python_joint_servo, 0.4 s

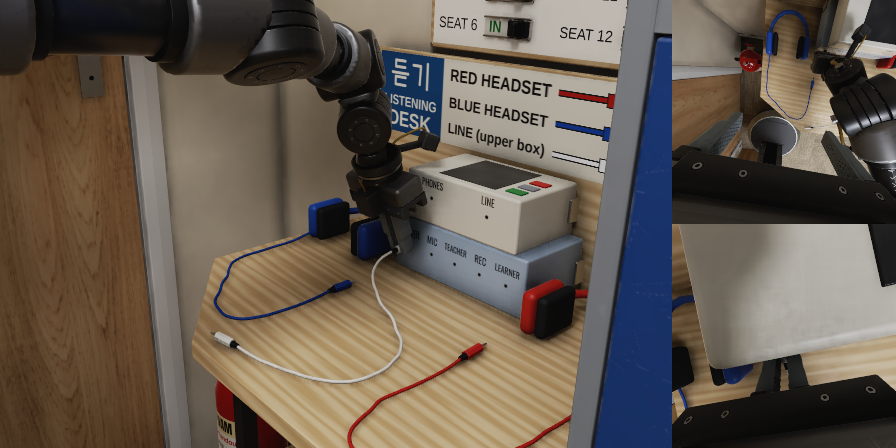R joints 87 -2 -115 44 -55 1 135, 730 -84 770, 35 3 -94, 10 -100 0, 11. L joints 128 -9 -125 62 -74 52 156, 581 28 1085, 0 0 -100, 0 -100 0, 110. Torso joints 653. Camera 122 -839 1166, 51 78 -36, 84 -55 0
right.servo_j([1.518, -0.028, -2.014, 0.762, -0.957, 0.021, 2.365])
right.gripper.move(0.011)
left.servo_j([2.242, -0.152, -2.178, 1.075, -1.292, 0.911, 2.716])
left.gripper.move(0.110)
torso.move(0.653)

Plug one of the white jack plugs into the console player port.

right.servo_j([1.523, -0.010, -2.002, 0.812, -0.963, -0.004, 2.383])
right.gripper.move(0.000)
left.servo_j([2.244, -0.148, -2.173, 1.082, -1.293, 0.907, 2.720])
